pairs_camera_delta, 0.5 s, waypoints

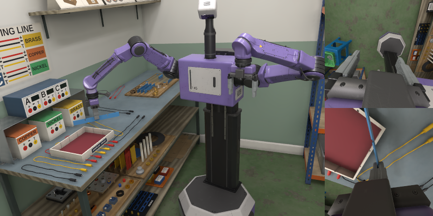R -388 54 1614, 8 92 38, -33 -33 88, 2. L 350 -67 1200, 8 93 37, -82 -15 56, 94. Base. Camera 714, -8 -92 -37

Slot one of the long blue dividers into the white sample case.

R: position x=-14 y=+59 z=-130 rotation rx=-3.0 ry=-33.9 rz=-13.8 grip=-2 | L: position x=+0 y=+0 z=+0 | base forward=+0 left=+0 turn_left=+0.0
